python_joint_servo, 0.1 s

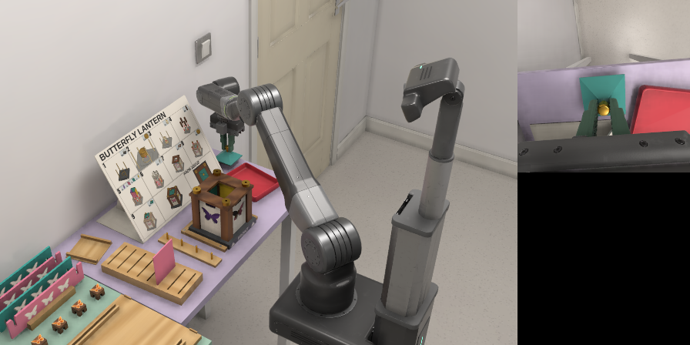R joints 30 66 38 0 76 61, 648 -409 67, 0 0 -100, -100 1 0, 16. Torso joints 489. Base. Camera -444 1200 1378, 42 -69 -59, -85 -52 1
arm.servo_j([0.517, 1.154, 0.662, 0.005, 1.323, 1.058])
arm.gripper.move(0.016)
torso.move(0.489)
base.move(0.000, 0.000, 0.000)

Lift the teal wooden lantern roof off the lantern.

arm.servo_j([0.516, 1.165, 0.672, 0.005, 1.300, 1.058])
arm.gripper.move(0.000)
